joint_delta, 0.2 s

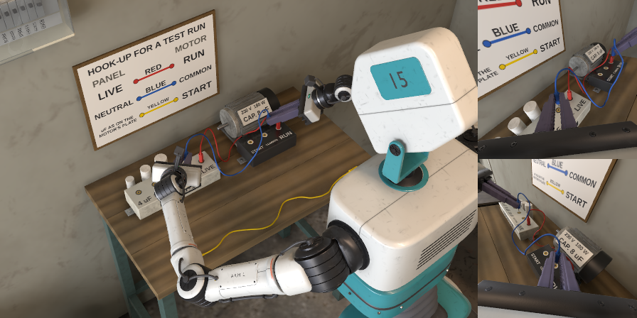R joints 71 47 -87 86 -100 25 -5, 658 -148 130, 61 53 -59, 67 -74 4, 11. L joints 47 35 -47 72 -96 36 -38, 699 146 123, 64 -60 -48, -70 -71 -4, 11. Torso joints 396. Camera -443 808 1545, 54 -40 -74, -62 -79 -2

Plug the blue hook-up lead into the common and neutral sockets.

R470495507492469441528489 L469483523486531454462489
